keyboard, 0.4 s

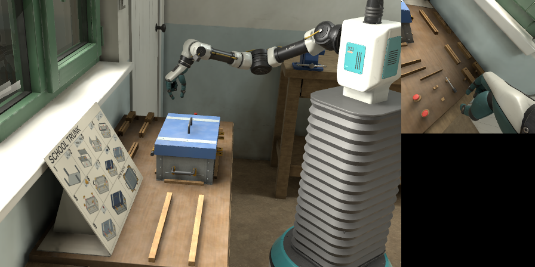R -77 633 1966, 16 99 -3, -93 14 -34, 14, tips 15 26 124, 15 67 126, 7 44 74, -10 40 66, -22 38 59. Base. Camera 765, 2 38 92, 100 -4 0

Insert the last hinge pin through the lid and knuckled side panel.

> a9 f20 s16 k5 e14 j4 x1
